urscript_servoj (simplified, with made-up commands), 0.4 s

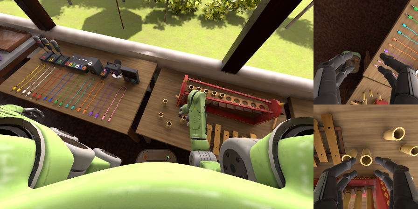R joints 3 -23 37 89 133 129 59, 395 -213 154, 0 -1 -100, 32 95 -1, 44, tips 18 -30 147, 18 30 146, -18 30 147, -18 -30 146. L joints 66 -7 89 36 108 161 -129, 259 600 387, 0 0 -100, 99 15 0, 64, tips 18 40 147, 18 -39 146, -18 -39 146, -18 40 146. Torso joints 819. Base. Head 0 63. Camera 95 2 926, 45 0 -89, 0 -100 0
right: servoj([0.0472, -0.3999, 0.6414, 1.5451, 2.3292, 2.2435, 1.0383])
right: rq_move(166)
right: set_thumb([0.018, -0.030, 0.147])
right: set_index([0.018, 0.030, 0.146])
right: set_middle([-0.018, 0.030, 0.147])
right: set_ring([-0.018, -0.030, 0.146])
left: servoj([1.1521, -0.1206, 1.5469, 0.6255, 1.8906, 2.8114, -2.2552])
left: rq_move(126)
left: set_thumb([0.018, 0.040, 0.147])
left: set_index([0.018, -0.039, 0.146])
left: set_middle([-0.018, -0.039, 0.146])
left: set_ring([-0.018, 0.040, 0.146])
set_torso([0.819])
set_base([0.000, 0.000, 0.0000])
set_head([0.0001, 1.0987])

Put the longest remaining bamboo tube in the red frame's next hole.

right: servoj([0.0402, -0.3914, 0.5992, 1.5438, 2.3747, 2.1850, 1.0845])
right: rq_move(165)
right: set_thumb([0.018, -0.031, 0.147])
right: set_index([0.018, 0.029, 0.146])
left: rq_move(125)
left: set_thumb([0.018, 0.041, 0.147])
left: set_index([0.018, -0.040, 0.147])
left: set_middle([-0.018, -0.040, 0.147])
left: set_ring([-0.018, 0.040, 0.147])
set_base([0.000, 0.000, 0.0001])
